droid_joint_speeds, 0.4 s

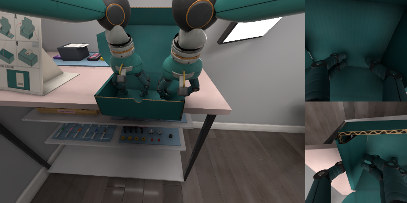R joints 79 39 -80 101 54 -78 -2, 498 -72 839, 38 -4 -93, 8 100 -1, 28, tips 0 -23 145, 12 24 146, -12 20 146. L joints 79 36 -78 83 67 -69 -26, 543 67 821, 25 -5 -97, 7 100 -4, 42, tips 0 30 145, 12 -29 146, -12 -29 147. Torso joints 480. Base. Head 0 38. Camera 192 0 1048, 79 0 -61, 0 -100 0

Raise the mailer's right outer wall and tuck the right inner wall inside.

[-0.04, 0.08, -0.02, 0.09, -0.09, 0.03, 0.03, 0.97, 0.000, 0.019, -0.006, 0.000, -0.019, -0.005, 0.000, -0.020, -0.004, 0.00, 0.00, 0.00, 0.00, 0.00, 0.00, 0.00, 0.55, 0.000, 0.000, 0.000, 0.000, 0.000, 0.000, 0.000, 0.000, 0.000, 0.000, 0.000, 0.000, 0.000, 0.00, 0.00]
